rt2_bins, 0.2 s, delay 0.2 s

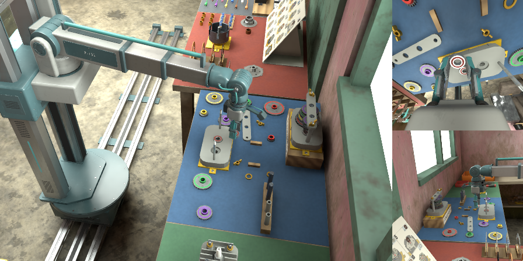R 756 -151 84, 0 0 -100, -27 -96 0, 34. Camera 788 -1183 1134, -12 69 -72, 99 17 0

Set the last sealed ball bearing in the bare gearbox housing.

0 113 114 121 129 128 96 200
